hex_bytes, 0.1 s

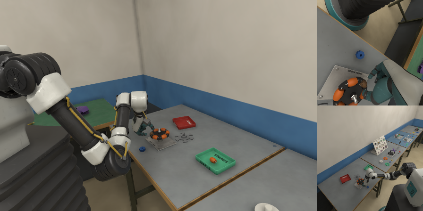R -93 452 878, 49 70 53, -82 57 1, 19, tips 15 23 125, 15 71 126, 7 43 74, -10 40 66, -22 39 60. Base. Camera 526, -3 34 94, 100 9 0

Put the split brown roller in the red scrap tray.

80780D83F80F8007F5CC5800800800800800800800800800800800800800800800800800800
